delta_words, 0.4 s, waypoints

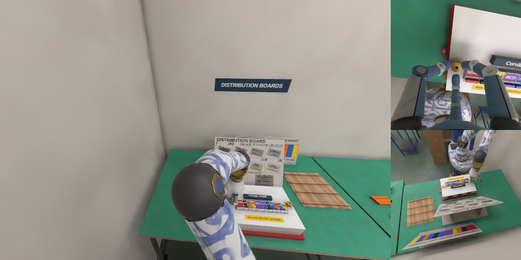R 173 617 384, -1 100 0, 90 1 -44, 26, tips 0 -21 147, 18 11 146, -18 10 146. Base. Camera 721, 0 51 86, 100 0 0

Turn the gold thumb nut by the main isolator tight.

R up 1 tipaway 1 ccw 55 close 1t500500500i499500500m500500500 B500500500
